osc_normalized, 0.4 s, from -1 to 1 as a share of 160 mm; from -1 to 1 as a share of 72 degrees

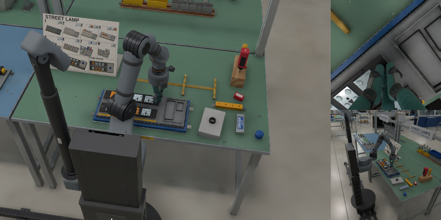R 469 -101 64, -1 0 -100, 4 -100 0, 7. Base. Camera -784 -263 1453, 65 6 -76, 14 -99 3

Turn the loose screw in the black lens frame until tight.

[0.000, 0.000, 0.000, -0.001, 0.000, -0.010, 0.73, 0.000, 0.000, 0.000]
